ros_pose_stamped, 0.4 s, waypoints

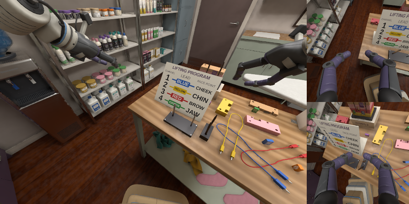R 456 -241 274, 55 19 -81, -17 -93 -33, 26, tips 0 -22 146, 0 21 146. L 480 238 291, 70 -17 -70, -25 -97 0, 36, tips 0 26 146, 0 -26 147. Base. Camera 112 12 460, 72 11 -69, 14 -99 0
right_pose: {position: {x: 0.4560, y: -0.2413, z: 0.2744}, orientation: {x: -0.944, y: 0.129, z: -0.273, w: 0.136}}
right_gripper: {position: 0.0262}
right_thumb: {thumb_x: 0.0000, thumb_y: -0.0217, thumb_z: 0.1460}
right_index: {index_x: 0.0000, index_y: 0.0211, index_z: 0.1463}
left_pose: {position: {x: 0.4796, y: 0.2378, z: 0.2910}, orientation: {x: 0.914, y: -0.115, z: 0.387, w: 0.047}}
left_gripper: {position: 0.0359}
left_thumb: {thumb_x: 0.0000, thumb_y: 0.0265, thumb_z: 0.1459}
left_index: {index_x: 0.0000, index_y: -0.0260, index_z: 0.1465}
base: {forward: 0.0000, left: 0.0000, turn_left: 0.000}

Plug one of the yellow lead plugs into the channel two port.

right_pose: {position: {x: 0.4344, y: -0.2438, z: 0.2588}, orientation: {x: -0.904, y: 0.369, z: -0.141, w: 0.165}}
right_gripper: {position: 0.0259}
right_index: {index_x: 0.0000, index_y: 0.0210, index_z: 0.1463}
left_pose: {position: {x: 0.4796, y: 0.2380, z: 0.2908}, orientation: {x: 0.914, y: -0.115, z: 0.387, w: 0.046}}
left_gripper: {position: 0.0355}
left_thumb: {thumb_x: 0.0000, thumb_y: 0.0266, thumb_z: 0.1459}
left_index: {index_x: 0.0000, index_y: -0.0261, index_z: 0.1465}
base: {forward: 0.0000, left: 0.0002, turn_left: 0.000}
